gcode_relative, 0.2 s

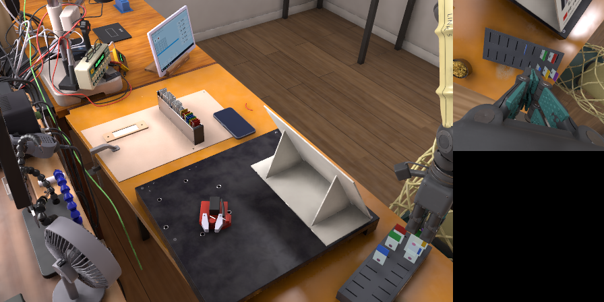R 549 32 165, 0 0 -100, -99 -11 0, 0. Base. Camera 1157 195 824, -46 -59 -67, -78 62 -1

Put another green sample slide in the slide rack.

G91 G1 X8.9 Y-3.4 Z29.5 A0.1 B-0.1 C0.5 S0.0
